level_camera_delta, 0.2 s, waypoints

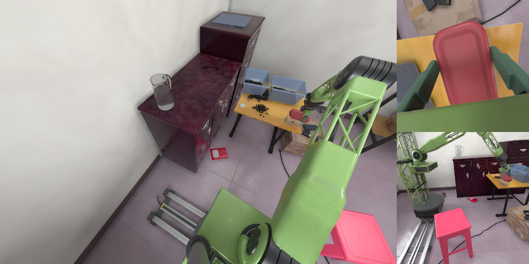R 880 828 754, 34 93 18, -32 29 -90, 91. Base. Camera 1449, 0 81 58, 100 0 0

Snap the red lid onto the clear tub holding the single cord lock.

R496510492499500501495 B500500500
